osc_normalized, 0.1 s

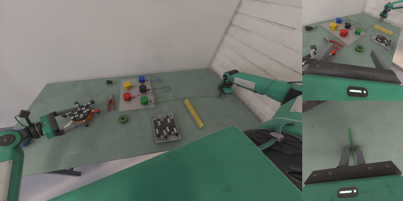R 467 -777 14, -7 -19 -98, -94 34 0, 20. L 510 249 189, 39 -87 -30, -91 -41 1, 110. Base. Head -20 50. Camera 124 -25 642, 60 -22 -77, -34 -94 0

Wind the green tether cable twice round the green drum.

[0.002, 0.001, -0.001, 0.000, 0.000, 0.000, 1.00, 0.000, 0.000, 0.000, 0.000, 0.000, 0.000, -1.00, 0.000, 0.000, 0.000, 0.000, 0.000]
